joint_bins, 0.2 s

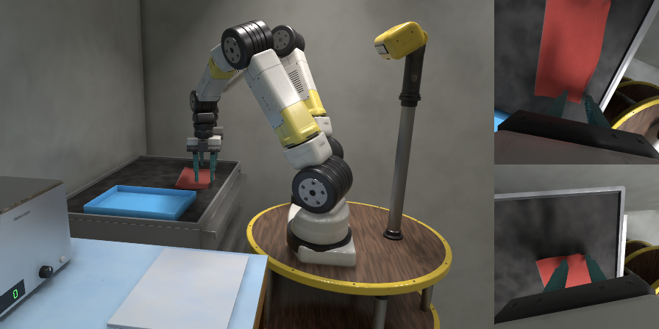R joints 31 16 11 110 -14 51 -112, 501 -351 34, 0 1 -100, -99 -17 0, 40. L joints -24 31 21 104 -21 55 -24, 466 -150 34, -1 0 -100, -99 -17 1, 40. Camera 134 1122 435, 14 -96 -26, -99 -15 2

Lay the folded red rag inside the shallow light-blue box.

123 131 129 114 127 140 133 83 130 129 128 115 128 139 121 84
